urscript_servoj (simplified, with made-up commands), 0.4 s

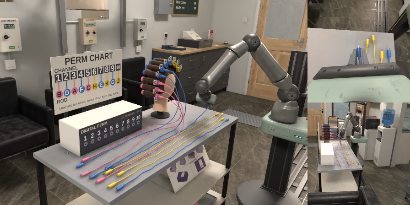R joints 54 37 16 102 -42 81 -27, 277 -378 871, -69 -13 -71, -18 98 0, 11. Torso joints 437. Base. Camera 1755 364 1429, -74 -59 -32, -63 77 4
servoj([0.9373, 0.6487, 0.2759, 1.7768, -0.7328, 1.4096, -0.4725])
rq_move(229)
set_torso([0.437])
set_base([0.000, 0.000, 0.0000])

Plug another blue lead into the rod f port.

servoj([0.9040, 0.4945, 0.3222, 1.7797, -0.8308, 1.4355, -0.7193])
rq_move(255)
set_base([0.000, 0.000, -0.0006])
